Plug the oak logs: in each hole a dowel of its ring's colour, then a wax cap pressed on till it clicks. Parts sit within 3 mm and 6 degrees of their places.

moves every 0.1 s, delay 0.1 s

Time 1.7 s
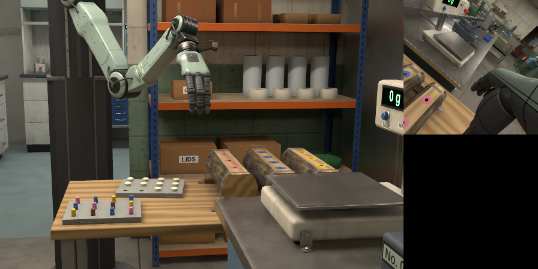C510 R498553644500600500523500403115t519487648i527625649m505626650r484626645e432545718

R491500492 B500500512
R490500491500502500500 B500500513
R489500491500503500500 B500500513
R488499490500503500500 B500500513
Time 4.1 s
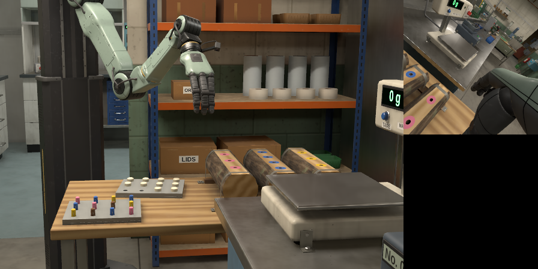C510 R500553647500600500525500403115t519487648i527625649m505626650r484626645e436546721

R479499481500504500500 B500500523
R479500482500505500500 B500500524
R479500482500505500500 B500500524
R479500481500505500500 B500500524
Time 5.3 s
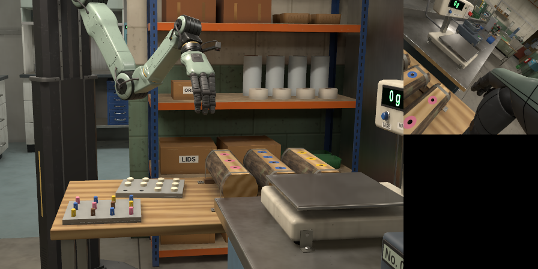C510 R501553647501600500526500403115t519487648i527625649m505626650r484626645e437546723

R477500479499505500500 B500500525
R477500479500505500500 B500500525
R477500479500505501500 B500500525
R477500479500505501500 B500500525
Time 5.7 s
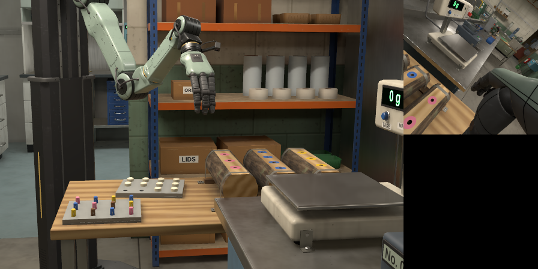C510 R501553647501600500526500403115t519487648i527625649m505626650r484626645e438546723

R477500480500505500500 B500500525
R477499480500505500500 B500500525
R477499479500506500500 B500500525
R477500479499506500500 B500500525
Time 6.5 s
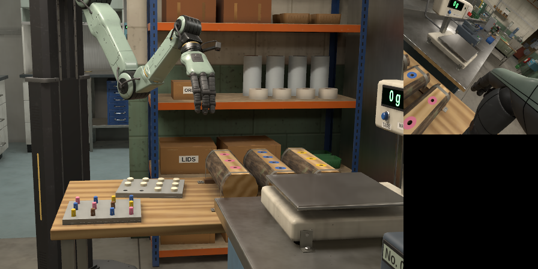C510 R501553647501600500525500403115t519487648i527625649m505626650r484626645e439546725

R477500479500505501500 B500500524
R478499479500505500500 B500500524
R478499480499504500500 B500500524
R478500481499504500500 B500500523
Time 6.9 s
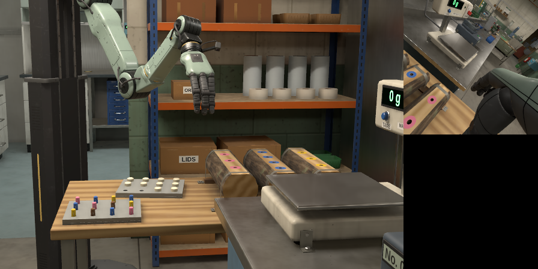C510 R501553647501600500525500403115t519487648i527625649m505626650r484626645e439545725

R478500481500505500500 B500500523
R478500480500505500500 B500500523
R479500481500505500500 B500500523
R479500481500505501500 B500500522
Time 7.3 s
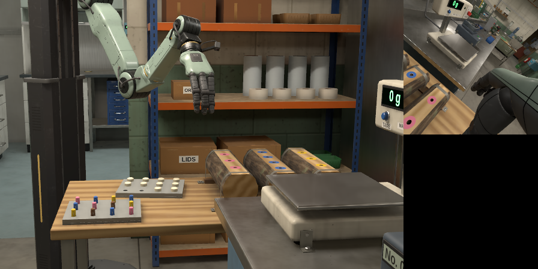C510 R500553647501600500526500403115t519487648i527625649m505626650r484626645e439545726

R479500481500505501500 B500500522
R480500482499504500500 B500500521
R480500482499504500500 B500500521
R480500482500504500500 B500500521
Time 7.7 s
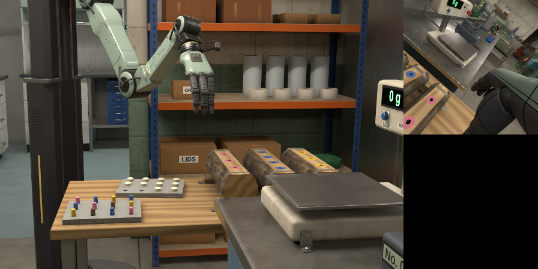C510 R500553646500600500525500403115t519487648i527625649m505626650r484626645e440545726

R481499482500504500500 B500500521
R481499483500505500500 B500500520
R481500484500505500500 B500500519
R481500483500504500500 B500500519
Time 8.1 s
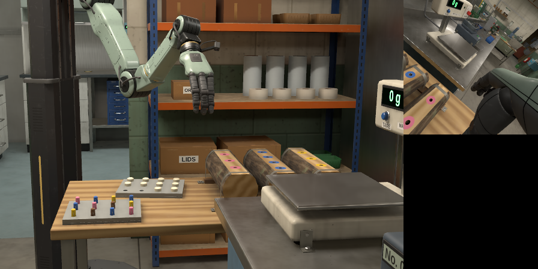C510 R500553646501600500525500403115t519487648i527625649m505626650r484626645e440544727

R482500484500503500500 B500500519
R483500485499504500500 B500500518
R483500485499504501500 B500500518
R483500485500504501500 B500500517
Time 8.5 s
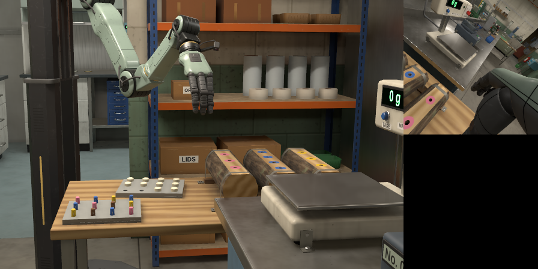C510 R499553646501600500524500403115t519487648i527625649m505626650r484626645e440544727

R484500485500504500500 B500500517
R484500485500503500500 B500500516
R484500486500503500500 B500500515
R484500487500503500500 B500500515
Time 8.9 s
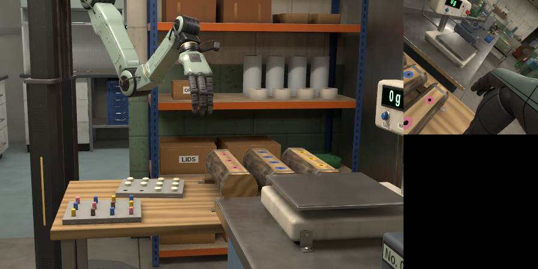C510 R499553645500600500524500403115t519487648i527625649m505626650r484626645e440544727

R486500488500503500500 B500500515
R487499488499503500500 B500500514
R487499488499503500500 B500500513
R486500488500503500500 B500500512
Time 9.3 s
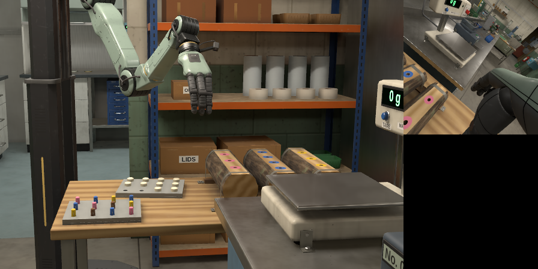C510 R499553645501600500524500403115t519487648i527625649m505626650r484626645e440544728

R487500489500503500500 B500500512
R488500490500503500500 B500500511
R489500490 B500500511
R490500491500502500500 B500500510
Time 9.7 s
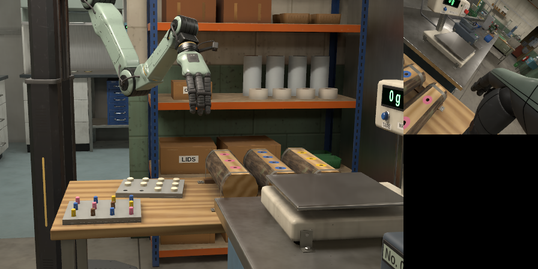C510 R498553644501600500523500403115t519487648i527625649m505626650r484626645e440543728

R491500492 B500500509
R490499492500502501500 B500500508
R491499492500502501500 B500500508
R493500493500502500500 B500500508
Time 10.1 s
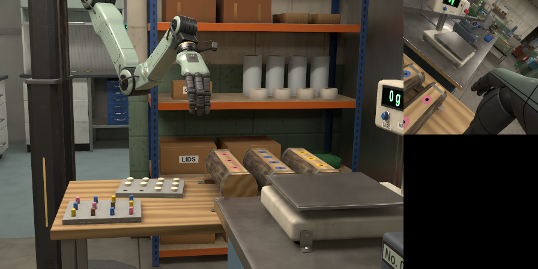C510 R497553644500600500523500403115t519487648i527625649m505626650r484626645e440543727

R493500494500502500500 B500500507
R493500494499502500500 B500500506
R493500494 B500500505
R494500495500501500500 B500500505
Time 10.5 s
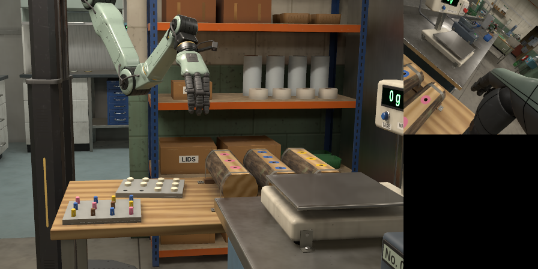C510 R497553643500600500523500403115t519487648i527625649m505626650r484626645e439543728

R495500496 B500500504
R495500496500501500500 B500500503
R496500497 B500500502
R497500498500501500500 B500500502
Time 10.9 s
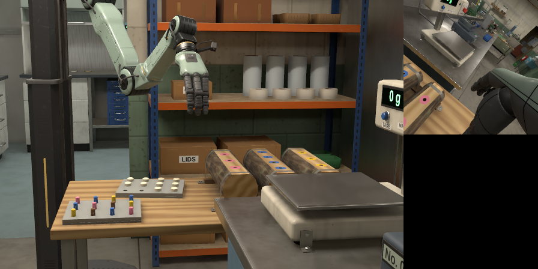C510 R496553643500600500522500403115t519487648i527625649m505626650r484626645e439543727

R498500498
hold
R499500500
R498500501 B502500500
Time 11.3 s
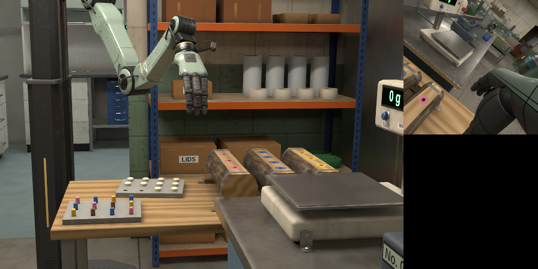C510 R496553642500600500522500402115t519487648i527625649m505626650r484626645e439543727

R496500501 B504500500
R496500500 B505500499
R496500500 B506500499
R493499500 B507500499
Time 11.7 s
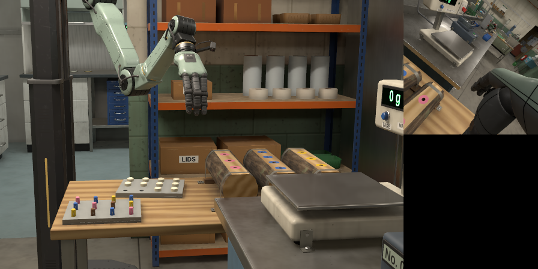C510 R496553642500600500522500402115t519487648i527625649m505626650r484626645e440543727

R492500500 B508500500
R492500500 B509500500
R491500501 B510500499
R490500500 B511500499
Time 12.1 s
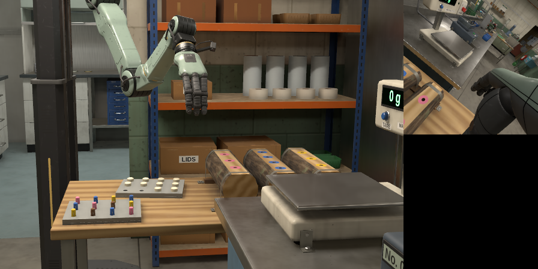C510 R496553642500600500522500402115t519487648i527625649m505626650r484626645e442545728

R489500500 B512500499
R488500501 B513500499
R487500501 B514500499
R487500500 B514500499
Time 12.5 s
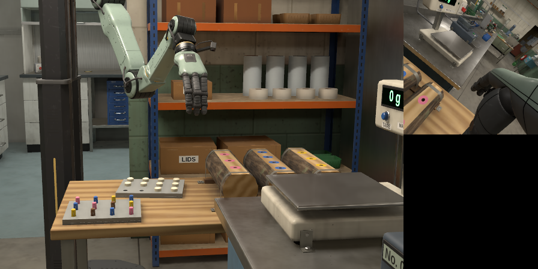C510 R496553642500600500522500402115t519487648i527625649m505626650r484626645e445546728

R487500500 B515500499
R486500501 B515500499
R486500501500499500500 B516500499
R485500501 B516500499
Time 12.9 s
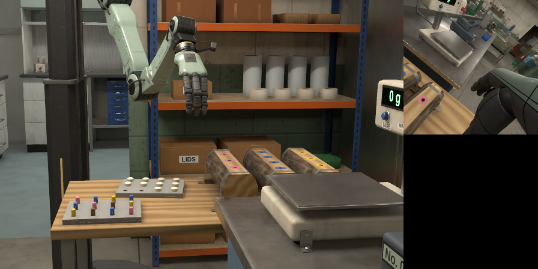C510 R496553642500600500522500402115t519487648i527625649m505626650r484626645e448548729

R485500501 B517500499
R485500501 B517500499
R485500500 B517500499
R485500500 B516500499
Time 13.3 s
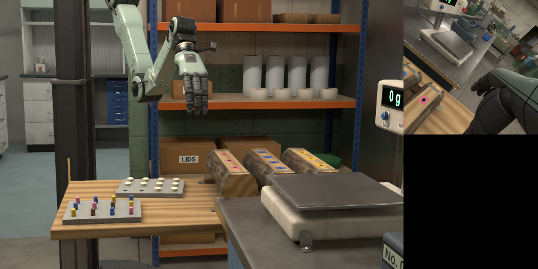C510 R496553643500600500522500402115t519487648i527625649m505626650r484626645e452549730

R485500501 B516500499
R485499501 B516500499
R485500500 B516500499
R486500500 B516500500
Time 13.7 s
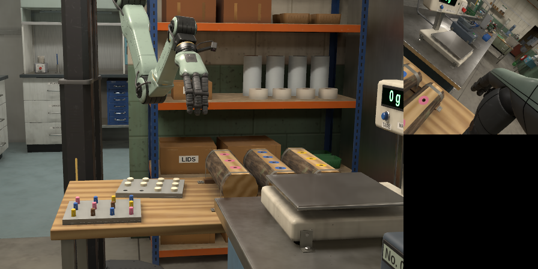C510 R496553642500600500522500402115t519487648i527625649m505626650r484626645e455551730

R487500501 B515500500
R487500501 B514500499
R486500500 B513500499
R487500500 B513500499
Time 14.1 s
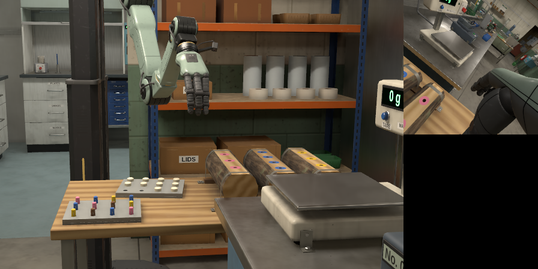C510 R497553643500600500522500402115t519487648i527625649m505626650r484626645e459552731

R489500500 B512500499
R491500500500499500500 B511500499
R491499500 B510500500
R492499501 B509500500
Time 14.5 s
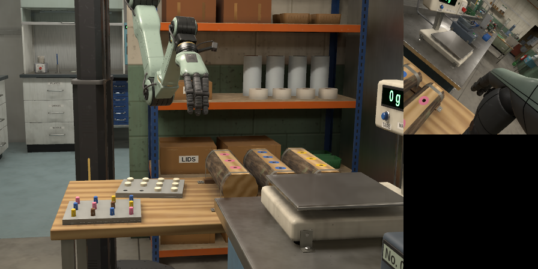C510 R497553642500600500522500402115t519487648i527625649m505626650r484626645e461553731

R494500501 B507500500
R494500501 B506500499
R494500500 B506500499
R496500500 B505500500
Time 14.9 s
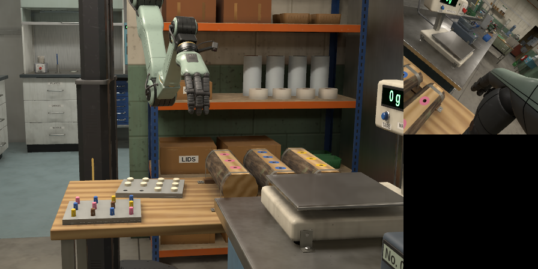C510 R497553643501600500522500402115t519487648i527625649m505626650r484626645e463553731

R498500500
B501500500
hold
hold
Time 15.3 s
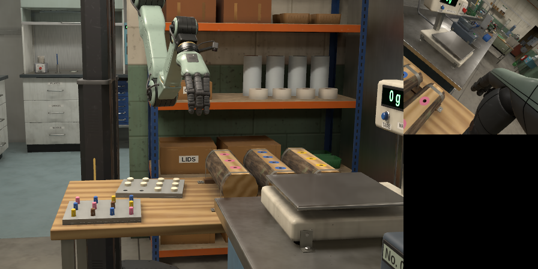C510 R497553643500600500522500402115t519487648i527625649m505626650r484626645e464553731

hold
hold
R500504500e500504500
R500511500e500512500
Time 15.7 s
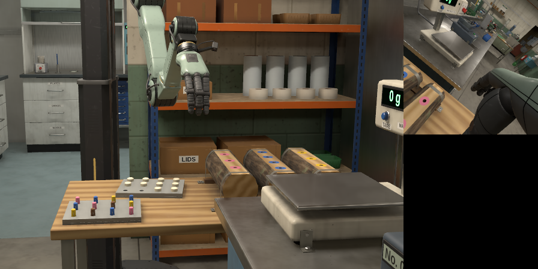C510 R497553642500600500522500402115t519487648i527625649m505626650r484626645e464554731

R500518500e500518500
R500519500e500520500
R500515500e500516499
R500507500
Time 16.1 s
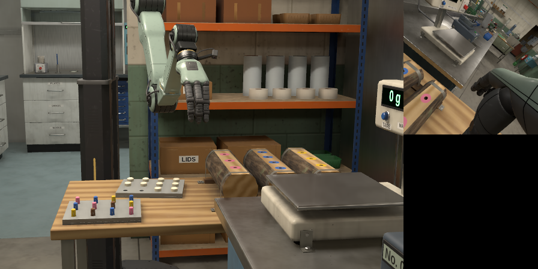C510 R497561642500600500522500402115t519487648i527625649m505626650r484626645e464561731

hold
hold
hold
hold
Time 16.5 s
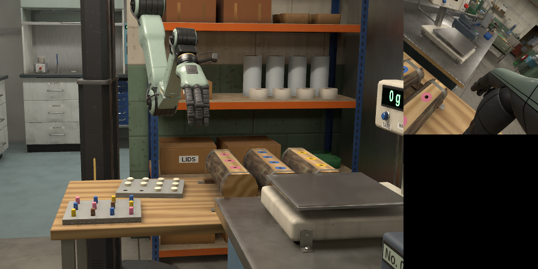C510 R497562642500600500522500402115t519487648i527625649m505626650r484626645e464562731

hold
Ri499500500m500494500r500499500
Ri496500500m500466495r500479501
Ri494500500m501437471r500444487
Ri494500499m502441450r502428452
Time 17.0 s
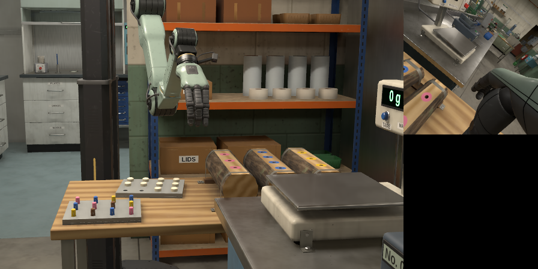C510 R497562642500600500522500402099t519487648i523625649m505586641r483597645e464562731

Rm503467450r503452441
Rm502490471r502482456
Rm501498490
Rm500500497r500499492
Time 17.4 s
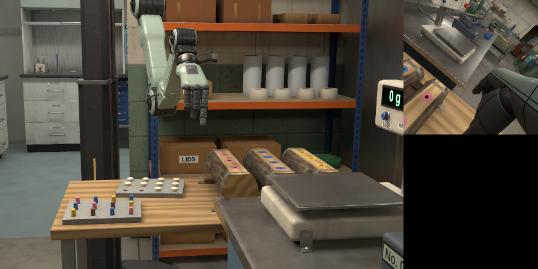C510 R497562642500600500522500402080t519487647i520620650m508552591r486548584e464562731

Rt500501500i499500500m500500498r500501495
R497501498t500504501i500497500
R494503496t500508501i500494500
R491506493t500510501i500491500
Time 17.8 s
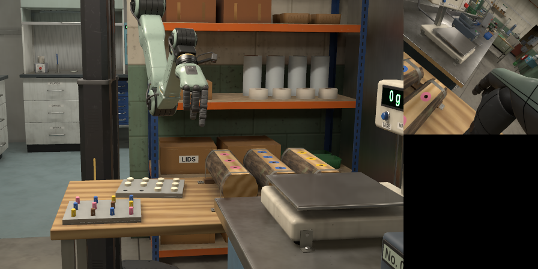C510 R496562642500600500522500402073t520491648i520616650m508553590r486549580e463562731

R488508490t500510500i500491499
R484510486500503500500t500510500i500490500
R481512484500507500500t500510500i500490496
R479513483500510500500t500509499i500490490
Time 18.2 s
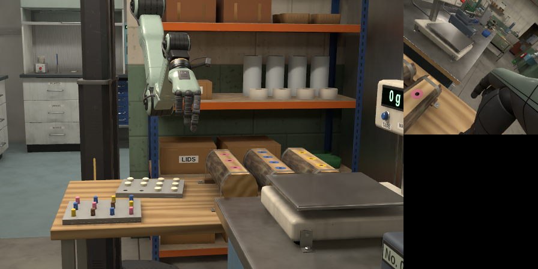C510 R489567636500600500517500401053t520505649i520602649m508553590r486549580e460562730

R480512482499510500500t500510493i501490485
R480512482499510500500t501511486i502492485
R480513483500511500500t501510483i502492491
R480514483500511501500t502508487i502491496
